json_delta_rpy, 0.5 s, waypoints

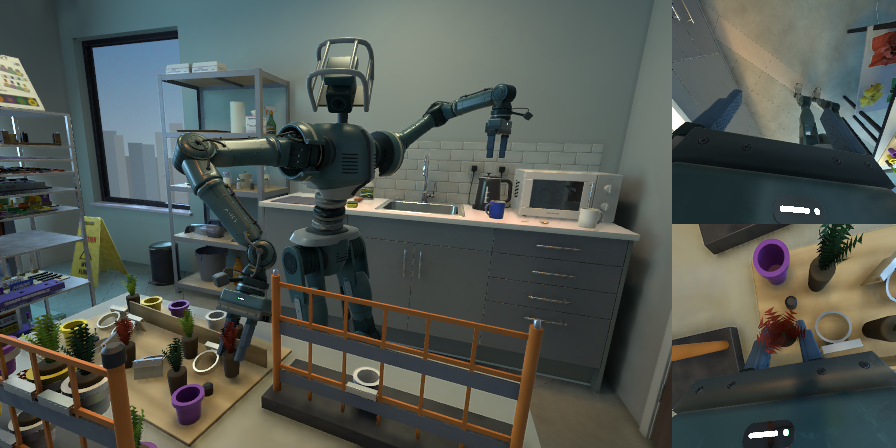R 299 -589 73, 18 -49 -85, -93 -36 1, 34. L 420 404 485, 0 0 -100, 0 -100 0, 110. Base. Camera 870 -874 482, -68 70 -22, 71 70 3

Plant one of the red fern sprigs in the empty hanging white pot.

{"right": {"position": {"x": 54.0, "y": 63.8, "z": 59.8}, "rotation": {"roll": 0.1, "pitch": -0.1, "yaw": 0.5}, "grip": 0.28}, "left": {"position": {"x": -0.4, "y": 0.3, "z": 0.3}}}
